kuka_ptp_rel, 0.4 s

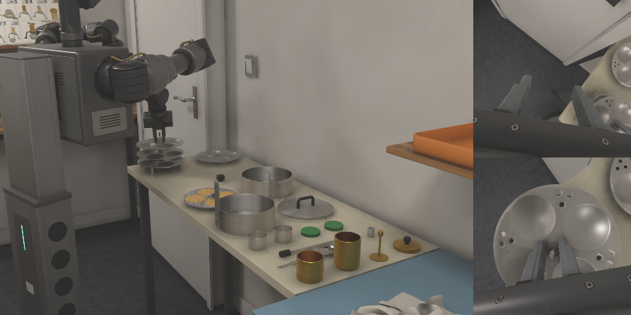R joints 97 -13 -111 89 -54 -11 -39, 485 156 923, 26 30 -92, 78 -63 1, 20. L joints 112 58 -98 117 -84 -8 -24, 540 395 1077, 42 6 -91, 14 -99 0, 60. Torso joints 751. Base. Camera -838 -1536 1455, 69 66 -28, 69 -72 -1

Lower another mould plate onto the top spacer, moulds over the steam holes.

R: PTP_REL {A1 -0.68, A2 -0.15, A3 -0.47, A4 -0.51, A5 0.35, A6 -0.24, A7 -0.45}
R: GRIP(38.3)
L: PTP_REL {A1 -0.03, A2 -0.02, A3 -0.01, A4 -0.10, A5 0.03, A6 0.00, A7 -0.07}
